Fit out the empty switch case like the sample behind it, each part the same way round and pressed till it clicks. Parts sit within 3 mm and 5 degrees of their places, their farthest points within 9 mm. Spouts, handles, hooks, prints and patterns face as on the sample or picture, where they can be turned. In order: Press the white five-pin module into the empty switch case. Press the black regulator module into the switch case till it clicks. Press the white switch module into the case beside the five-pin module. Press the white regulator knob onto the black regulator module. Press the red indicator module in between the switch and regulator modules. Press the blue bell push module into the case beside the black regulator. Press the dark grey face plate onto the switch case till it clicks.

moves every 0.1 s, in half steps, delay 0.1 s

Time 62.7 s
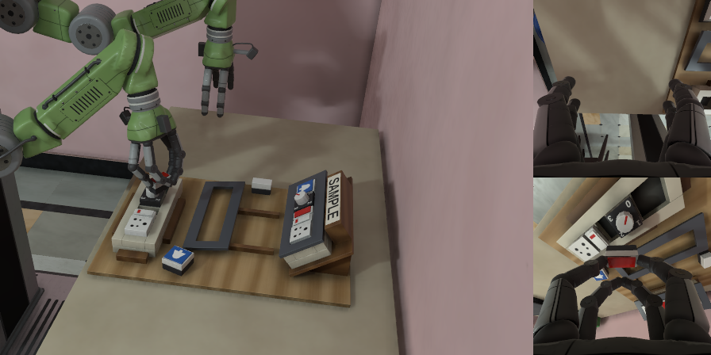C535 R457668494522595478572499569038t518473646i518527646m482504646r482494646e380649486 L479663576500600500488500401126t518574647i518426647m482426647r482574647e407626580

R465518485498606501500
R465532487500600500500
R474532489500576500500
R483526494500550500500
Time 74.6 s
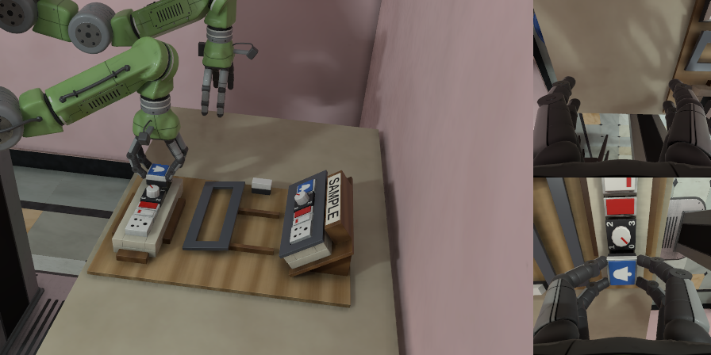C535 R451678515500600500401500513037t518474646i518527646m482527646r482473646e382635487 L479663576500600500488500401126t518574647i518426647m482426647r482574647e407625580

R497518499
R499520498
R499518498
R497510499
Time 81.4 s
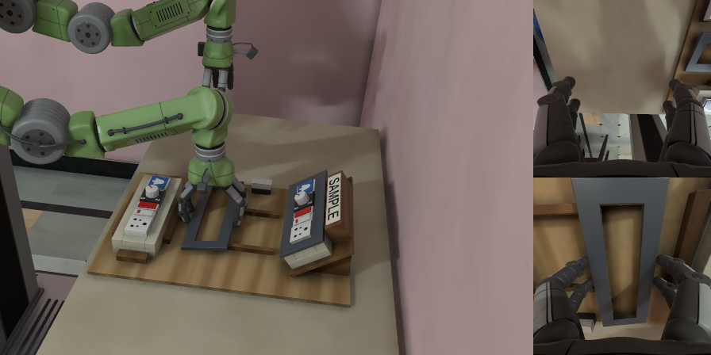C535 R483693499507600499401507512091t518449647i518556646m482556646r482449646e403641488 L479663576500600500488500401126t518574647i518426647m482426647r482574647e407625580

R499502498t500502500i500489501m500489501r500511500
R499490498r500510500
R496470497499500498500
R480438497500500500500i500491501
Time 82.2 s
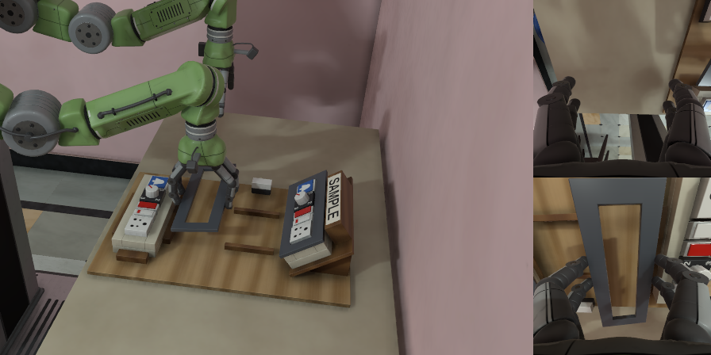C535 R475679497504600500401504512091t518447647i518553647m482554647r482448646e398635487 L479663576500600500488500401126t518574647i518426647m482426647r482574647e407625580

R385490486503500521500e431482490
R409516488501500518500e445502491
R442532493501500513500
R470536496
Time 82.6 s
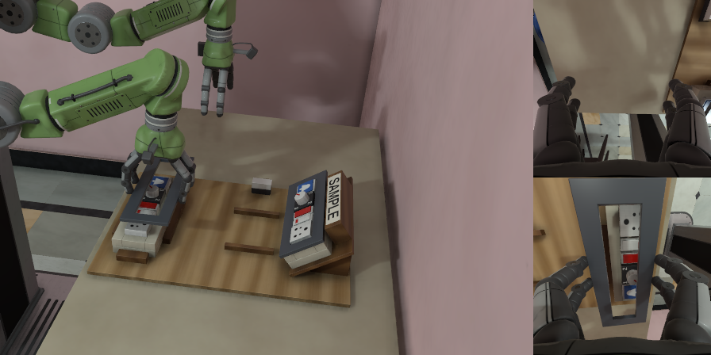C535 R453675494492600501401492513091t518447647i518553647m482554647r482448646e384632485 L479663576500600500488500401126t518574647i518426647m482426647r482574647e407625580

R488528500
R496514500
R498504501
hold
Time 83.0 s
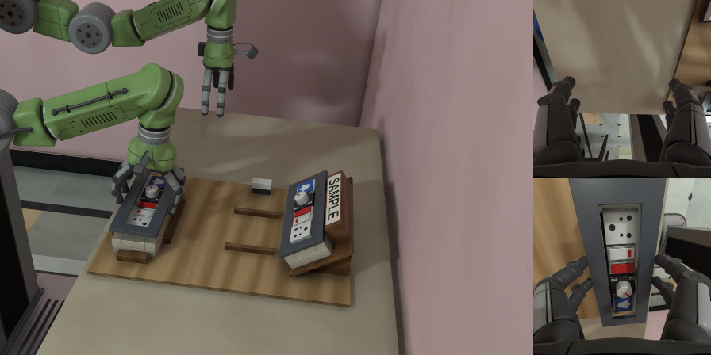C535 R449681494488599501401488512091t518447647i518553647m482554647r482448646e381635484 L479663576500600500488500401126t518574647i518426647m482426647r482574647e407625580

hold
hold
hold
hold
R496502500500500496500
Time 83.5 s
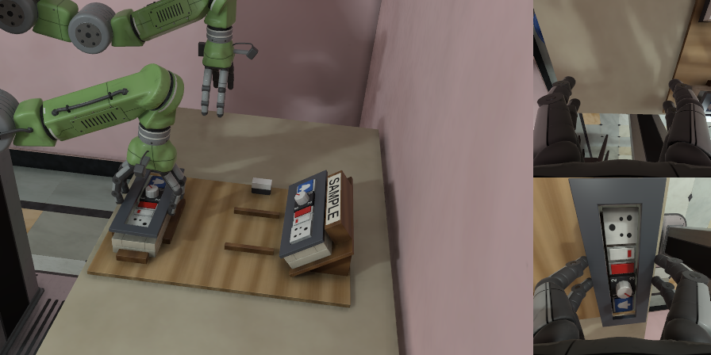C535 R449681494488599501402488512091t518447647i518553647m482554647r482448646e381635484 L479663576500600500488500401126t518574647i518426647m482426647r482574647e407625580

R494506501499502494500
R494510501
R497512499
R498514501
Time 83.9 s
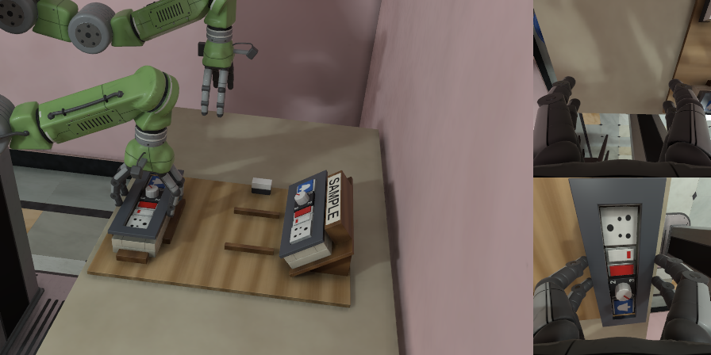C535 R448683494491600501401491513091t518447647i518553647m482554647r482448646e379637484 L479663576500600500488500401126t518574647i518426647m482426647r482574647e407625580

R500512500
R497512499
R497510499
R496506500
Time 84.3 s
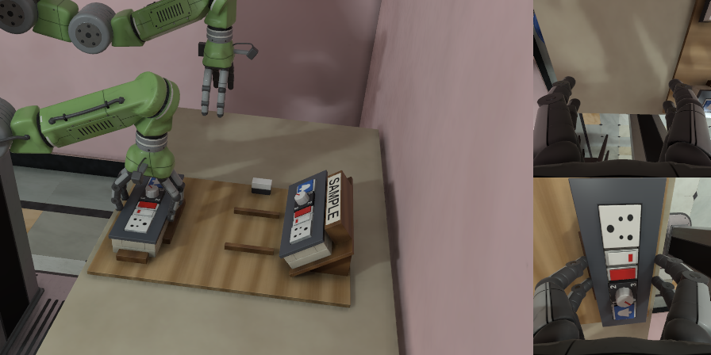C535 R448686494491600501401491513091t518447647i518553647m482554647r482448646e379639484 L479663576500600500488500401126t518574647i518426647m482426647r482574647e407625580

hold
hold
hold
R498498501500500500500
hold
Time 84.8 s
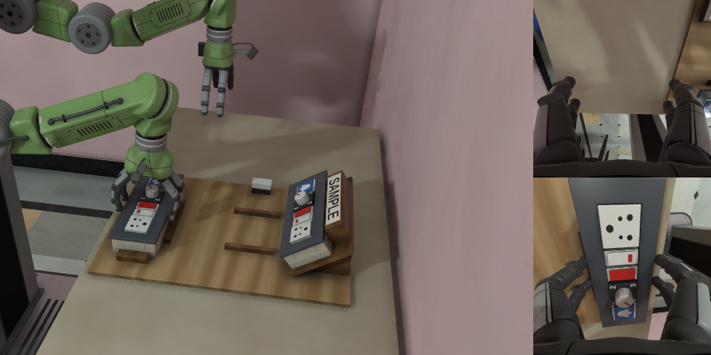C535 R448686494491600501401491513091t518447647i518553647m482554647r482448646e379639484 L479663576500600500488500401126t518574647i518426647m482426647r482574647e407625580

hold
Rt500504501i500493500m500493500r500511501
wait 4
Rt500503500i500495500m500495500r500508500
Rt500501500i500499500m500498500r500502500
Rt500499500i500501500m500501500r500499500
Rt500498500i500501500m500501500r500499500
Rt500498500i500502500m500502500r500498500
Rt500497500i500503500m500503500r500498500
Rt500496500i500504500m500504500r500496500
Rr500496500
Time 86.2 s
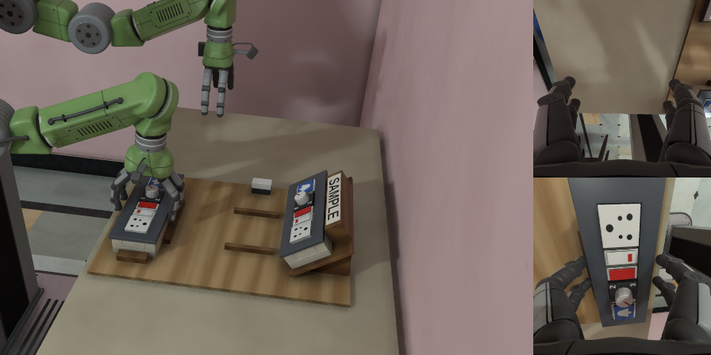C535 R448686494491600501401491513096t518444647i518556647m482556647r482445646e379639484 L479663576500600500488500401126t518574647i518426647m482426647r482574647e407625580

hold
hold
R499496498
R497486499
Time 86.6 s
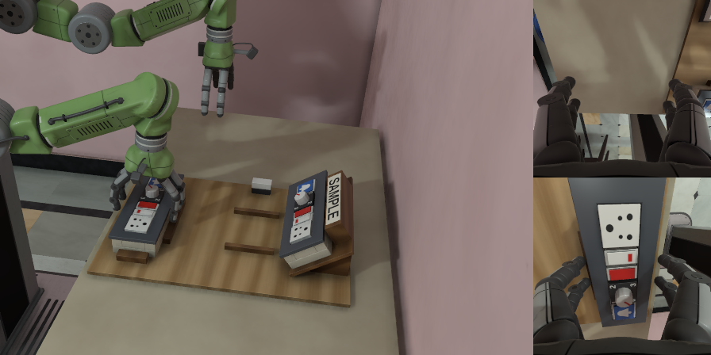C535 R448686494491600501401491513102t518441647i518558647m482559647r482442646e379639484 L479663576500600500488500401126t518574647i518426647m482426647r482574647e407625580

R497476499
R497480499e500476500 Le500502500
R497486499t500505499i500496500m500496500r500504500
R498492501t500510499i500491500m500491500r500509500
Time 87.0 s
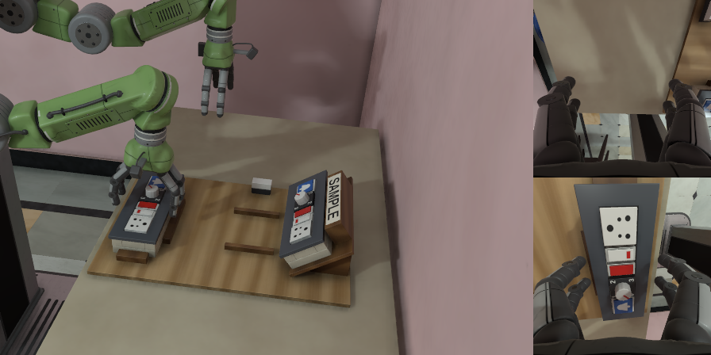C535 R448682494491600501401491513101t518441647i518558647m482559647r482442646e379636484 L479663576500600500488500401126t518574647i518426647m482426647r482574647e407625580

R499494503499498498500t500512500i500488500m500488500r500513500
R499496503500498496500i500488500m500488500r500513500
R497498504500500496500t500505500i500488500m500488500r500512500
R497500506500500496500t500503500i500495500m500495500r500505500
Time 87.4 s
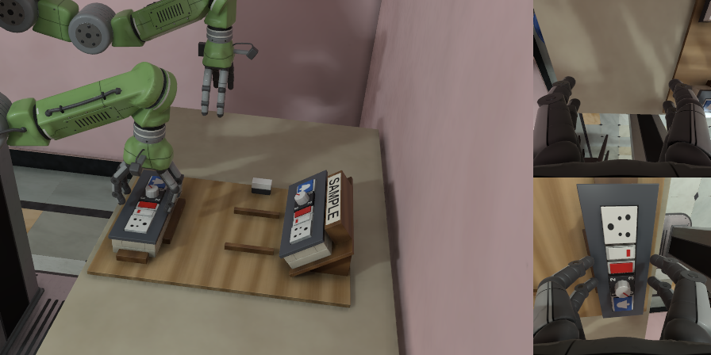C535 R448681494493600501401493513076t518454647i518546646m482546646r482455646e378635484 L479663576500600500488500401126t518574647i518426647m482426647r482574647e407625580

R498500508499500494500t500505500i500495500m500495500r500504500
R499500510501500493500t500497500i500499500m500499500
R499502507501500493500t500511499i500477496m500476496r500523496
R499502507499500494500t500503500i500499500m500498500r500501500
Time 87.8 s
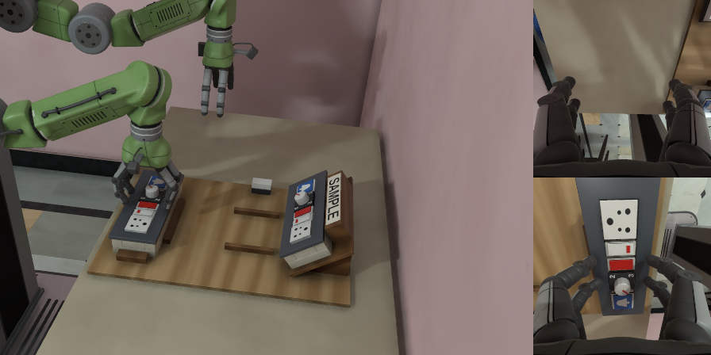C535 R448681496497600501401497513068t518456647i518540646m482540646r482461646e376637484 L479663576500600500488500401126t518574647i518426647m482426647r482574647e407625580

R498502505t500502500i500501500m500501500r500499500
R497500504500500496500t500499500i500510501m500510501r500490501
Rr500495501
R498504501
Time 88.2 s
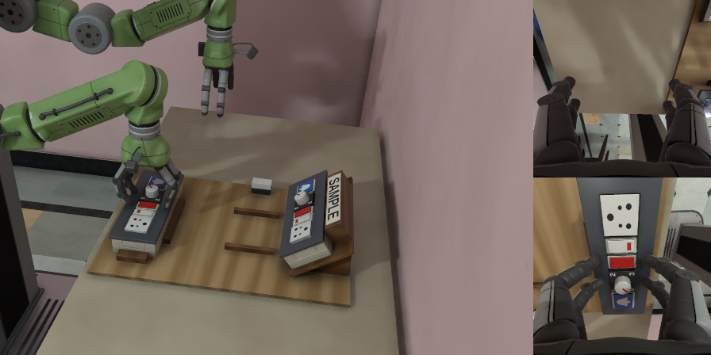C535 R448682497500600500401500513061t518460646i518537646m482537646r482463646e375638484 L479663576500600500488500401126t518574647i518426647m482426647r482574647e407625580

R498506501
R497510499
R497512499
R496516500
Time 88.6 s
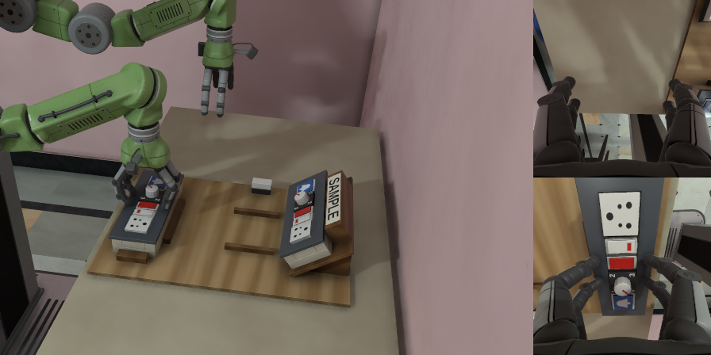C535 R449683497501600500401501513063t518461646i518539646m482539646r482462647e374639484 L479663576500600500488500401126t518574647i518426647m482426647r482574647e407625580

R495520498i500500501m500500501r500499500
R495526498
R495528498m500501501
Ri500500502
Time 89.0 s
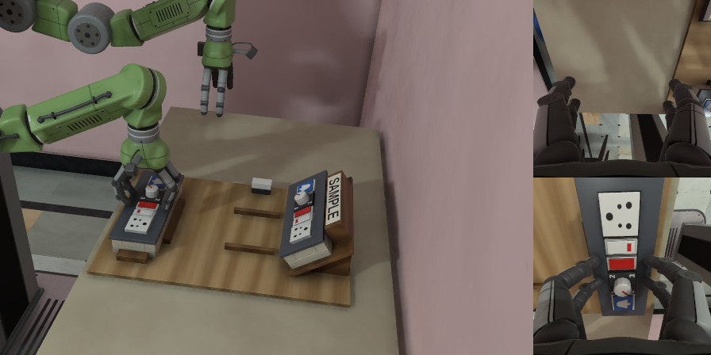C535 R448683497501600501401501513062t518461646i518539645m482538646r482461646e375640484 L479663576500600500488500401126t518574647i518426647m482426647r482574647e407625580

Rm500501502
hold
Rm500502502r500500501
R495526498i500500502
R496518500
R497508499i500501503
